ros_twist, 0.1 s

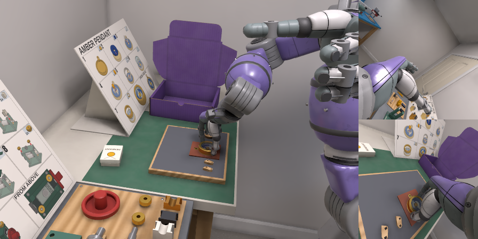R 443 -120 37, 1 1 -100, 41 -91 0, 30, tips 14 16 125, 15 77 125, 6 45 62, -10 43 56. L 434 349 458, 93 36 -2, 36 -93 -3, 96, tips 15 12 123, 21 -106 124, 4 -106 125, -13 -107 122. Base. Camera 536 660 540, -1 -88 -48, -100 -2 5

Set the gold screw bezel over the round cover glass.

right_twist: {linear: {x: -0.003, y: -0.005, z: -0.003}, angular: {x: -0.08, y: -0.01, z: -1.20}}
right_gripper: {position: 0.015}
right_thumb: {thumb_x: 0.000, thumb_y: 0.000, thumb_z: 0.000}
right_index: {index_x: 0.000, index_y: 0.000, index_z: 0.000}
right_middle: {middle_x: 0.000, middle_y: 0.000, middle_z: 0.000}
right_ring: {ring_x: 0.000, ring_y: 0.000, ring_z: 0.000}
left_twist: {linear: {x: 0.000, y: 0.000, z: 0.000}, angular: {x: 0.00, y: 0.00, z: 0.00}}
left_gripper: {position: 0.096}
left_thumb: {thumb_x: 0.000, thumb_y: 0.000, thumb_z: 0.000}
left_index: {index_x: 0.000, index_y: 0.000, index_z: 0.000}
left_middle: {middle_x: 0.000, middle_y: 0.000, middle_z: 0.000}
left_ring: {ring_x: 0.000, ring_y: 0.000, ring_z: 0.000}
cmd_vel: {linear: {x: 0.000, y: 0.000}, angular: {z: 0.00}}
